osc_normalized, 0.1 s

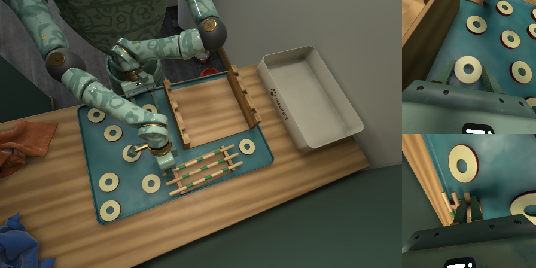R 735 9 832, 49 4 -87, -87 -7 -49, 10. L 481 2 831, 70 8 -71, 12 -99 1, 62. Base. Camera 843 -2 1527, -28 22 -93, 34 93 12

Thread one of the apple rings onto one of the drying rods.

[0.000, -0.001, 0.019, 0.000, 0.000, 0.000, 0.99, -0.001, 0.012, 0.090, -0.091, 0.032, 0.027, -0.11, 0.000, 0.000, 0.000]
